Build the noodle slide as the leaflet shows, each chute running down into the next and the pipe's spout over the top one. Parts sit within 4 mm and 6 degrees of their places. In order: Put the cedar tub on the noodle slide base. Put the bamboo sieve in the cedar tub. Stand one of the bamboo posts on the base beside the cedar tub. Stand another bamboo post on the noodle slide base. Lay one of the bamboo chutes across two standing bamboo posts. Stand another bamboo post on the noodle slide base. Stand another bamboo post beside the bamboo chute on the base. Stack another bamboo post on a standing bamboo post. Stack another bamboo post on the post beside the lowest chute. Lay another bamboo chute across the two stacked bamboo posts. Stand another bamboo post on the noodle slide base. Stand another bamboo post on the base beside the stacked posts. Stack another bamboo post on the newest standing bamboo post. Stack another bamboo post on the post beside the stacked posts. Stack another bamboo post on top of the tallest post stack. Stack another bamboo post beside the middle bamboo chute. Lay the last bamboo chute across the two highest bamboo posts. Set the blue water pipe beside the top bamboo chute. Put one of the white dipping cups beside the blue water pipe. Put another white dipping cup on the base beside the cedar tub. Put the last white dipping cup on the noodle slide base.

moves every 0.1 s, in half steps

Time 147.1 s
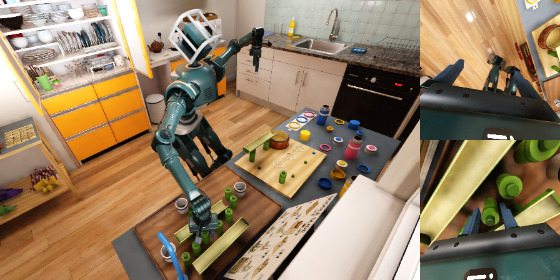C539 R479720357500600500400500490041e441636416 L568636602499600500494500400110e538615662

hold
hold
hold
hold
R500476500
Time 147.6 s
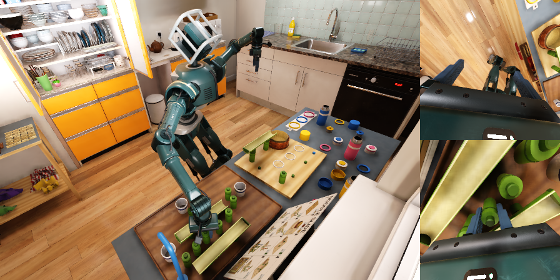C539 R479720357500600500400500490030e442636416 L568636602499600500494500400110e538615662

R500450500
R500422504
R506410510500498500500
R518414524500496500500
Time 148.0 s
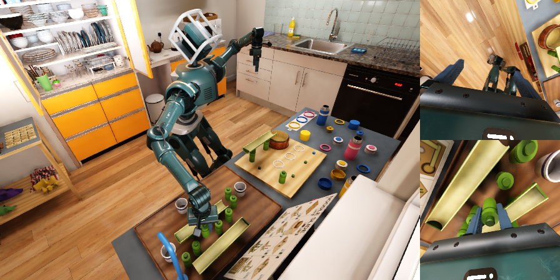C539 R479709358500600500400500490030e436632416 L568636602499600500494500400110e538615662

R531432542500492500500
R547458565500488502500
R561480579502484502500
R569494587502482500500
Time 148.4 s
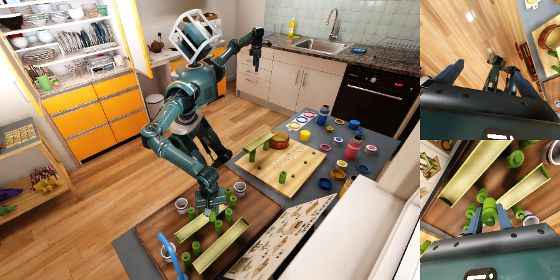C539 R489696370500600499402500482030e431630417 L568636603499600500494500400110e538615662

R569498589502482500500
R567500589500484500500
R567500589500484500500
R567500589502484500500
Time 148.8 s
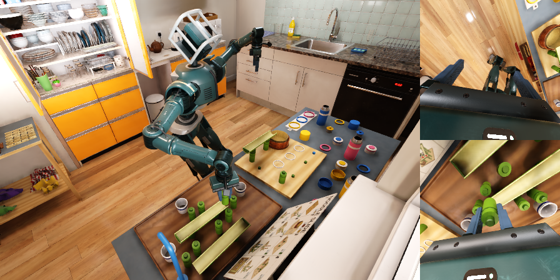C539 R503696389500600499405500470030e434630417 L568636602499600500494500400110e538615662

R569500589502482500500e540496488
R569504587500482500500e546494489
R569506587500482500500
R567508587500484500500
